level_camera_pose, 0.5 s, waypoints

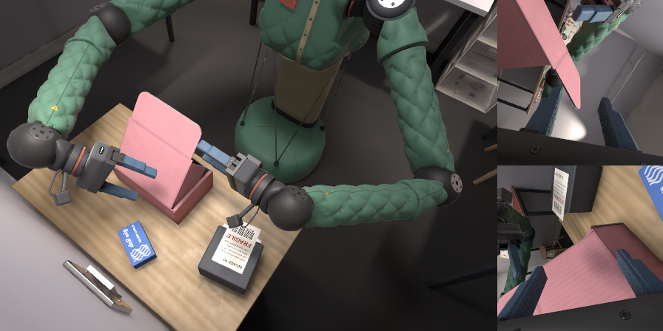R -192 628 310, 82 56 -8, -56 80 -20, 88. L -46 548 350, -82 0 58, -12 -98 -17, 48. Base. Camera 788, 7 86 51, 100 -8 0
R452657327582556492444580480088 L488637337418500558488402483048 B500500500

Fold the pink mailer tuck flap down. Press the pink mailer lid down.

R456661333580559488440576474088 L481640347418500558496400494038
